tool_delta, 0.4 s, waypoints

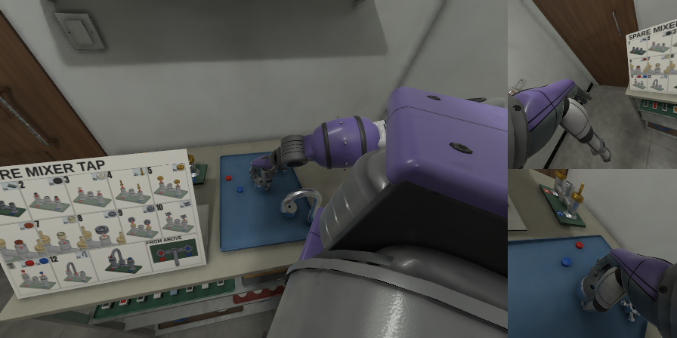R 26 456 425, 0 100 0, -63 0 78, 41, tips 16 18 124, 24 74 125, 6 75 125, -10 41 59. L -423 164 -171, 0 100 0, 86 0 -51, 96, tips 15 12 123, 21 -106 124, 4 -106 125, -13 -107 122. Base. Head -60 43. Camera 483, 0 68 74, 100 0 0

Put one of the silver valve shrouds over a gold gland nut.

R503503484500500500485t501511498i499494499m500494499r500501497 L500500500 E501500
